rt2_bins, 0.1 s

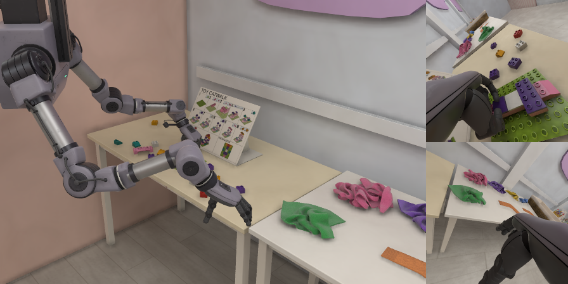R 592 -425 195, 0 0 -100, 100 0 0, 96, tips 15 -12 123, 26 105 124, 5 106 125, -16 106 122, -40 102 103. L 542 396 14, 1 4 -100, -70 71 2, 4, tips 16 -33 109, 22 -60 110, 5 -44 74, -11 -40 66, -27 -38 59. Base. Camera 426 -1459 910, 11 91 -41, 99 -12 1

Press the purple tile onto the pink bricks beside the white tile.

0 128 128 128 128 128 128 0 128 128 128 128 128 128 128 128 128 128 128 128 128 128 128 127 128 125 128 128 128 243 128 128 128 128 128 128 128 128 128 128 128 128 128 128 128 128 128 128
